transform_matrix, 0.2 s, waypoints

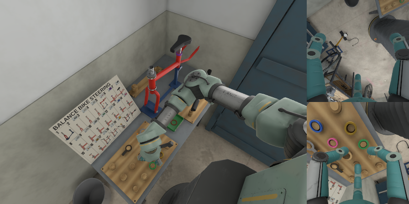R 393 -109 111, 0 0 -100, -33 94 0, 48, tips 0 -32 147, 28 16 147, -28 16 147. L 409 351 593, 0 0 -100, 0 -100 0, 142, tips 0 82 147, 71 -41 147, -71 -41 147. Base. Camera 246 47 897, 34 -45 -82, -82 -57 -3
right matrix: -0.943 -0.334 -0.002 0.393 -0.334 0.943 0.002 -0.109 0.001 0.003 -1.000 0.111; gripper: 0.048; thumb: 0.000 -0.032 0.147; index: 0.028 0.016 0.147; middle: -0.028 0.016 0.147
left matrix: 1.000 0.000 -0.002 0.409 0.000 -1.000 -0.001 0.351 -0.002 0.001 -1.000 0.593; gripper: 0.142; thumb: 0.000 0.082 0.147; index: 0.071 -0.041 0.147; middle: -0.071 -0.041 0.147
base: 0.000 0.000 0.000

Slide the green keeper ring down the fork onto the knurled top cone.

right matrix: -0.903 -0.430 0.004 0.383 -0.430 0.903 0.005 -0.092 -0.006 0.003 -1.000 0.075
left matrix: 1.000 0.000 -0.001 0.408 0.000 -1.000 0.001 0.350 -0.001 -0.001 -1.000 0.593
